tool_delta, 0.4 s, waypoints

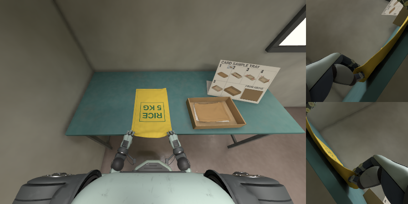R 107 708 232, -17 64 75, -23 -77 60, 0, tips 13 30 104, 18 41 105, 3 39 106, -11 39 102. L -138 712 232, 15 63 76, -22 77 -60, 0, tips 13 -35 103, 18 -45 105, 3 -43 104, -11 -40 103. Base. Head 0 55. Camera 1548, 0 82 57, 100 0 0

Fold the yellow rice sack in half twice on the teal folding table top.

R499503501500500500501t506541472i496473483m501486491r500500500 L499497501500500500501t502482492i498513495m501504499r500501500 B500500500
